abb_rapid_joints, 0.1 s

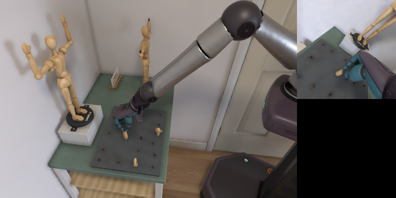R joints -38 62 -7 76 -11 6 22, 614 361 76, 0 0 -100, 91 41 0, 0, tips 15 38 125, 16 56 125, 7 44 74, -10 40 65, -21 39 59. Torso joints 680. Camera 218 763 745, 41 -62 -67, -84 -55 -1
MoveAbsJ [-37.5,61.8,-6.8,75.9,-10.8,6.1,22.5], vmax, fine, tool0;
g_MoveTo 0.0;
Set_thumb [14.9,38.3,124.8];
Set_index [16.0,56.0,125.5];
Set_middle [6.6,43.8,73.5];
Set_ring [-9.6,40.1,65.4];
Set_little [-21.1,39.0,59.1];
Set_torso [680.0];

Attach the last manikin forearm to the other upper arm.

MoveAbsJ [-37.5,61.3,-6.8,76.1,-10.8,6.4,22.4], vmax, fine, tool0;
Set_thumb [15.9,46.3,122.8];
Set_index [17.0,49.0,123.5];
Set_middle [6.6,43.7,71.0];
Set_ring [-9.6,39.8,62.9];
Set_little [-21.1,38.7,56.7];
